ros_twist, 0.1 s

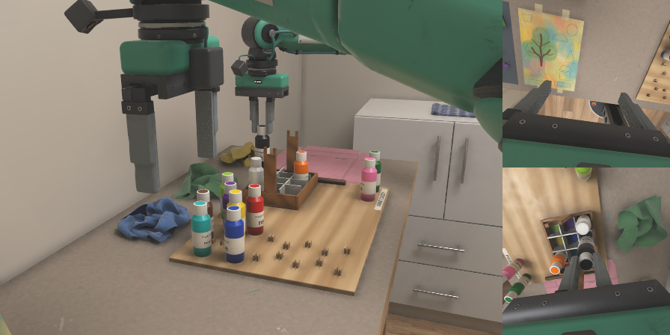R 647 -200 994, 0 -1 -100, 100 0 0, 23. L 509 408 1100, 0 0 -100, 0 -100 0, 110. Base. Camera 264 827 1242, 35 -89 -30, -93 -37 -1

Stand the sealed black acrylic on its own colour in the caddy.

right_twist: {linear: {x: 0.000, y: 0.002, z: -0.153}, angular: {x: 0.00, y: 0.00, z: 0.00}}
right_gripper: {position: 0.014}
left_twist: {linear: {x: 0.000, y: 0.000, z: 0.000}, angular: {x: 0.00, y: 0.00, z: 0.00}}
left_gripper: {position: 0.110}
cmd_vel: {linear: {x: 0.000, y: 0.000}, angular: {z: 0.00}}
